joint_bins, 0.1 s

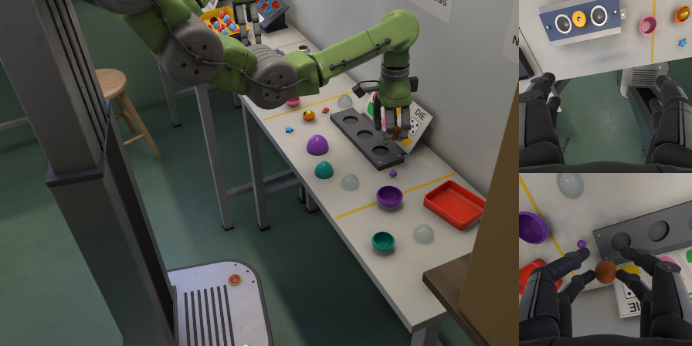R joints -18 26 15 55 140 118 71, 575 -38 98, 0 0 -100, 4 100 0, 39, tips 18 -28 147, 18 27 147, -18 22 148, -18 -22 148. L joints 39 -38 66 90 106 164 157, 309 385 205, 0 0 -100, 1 -100 0, 126, tips 18 74 147, 18 -74 147, -18 -74 147, -18 74 147. Torso joints 824. Camera 183 -960 843, 6 75 -65, 98 -16 -10

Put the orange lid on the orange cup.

118 124 130 133 126 132 135 79 128 128 128 128 128 128 128 128 128 128 128 128 128 128 128 128 128 128 128 255 128 128 128 128 128 128 128 128 128 128 128 128 128
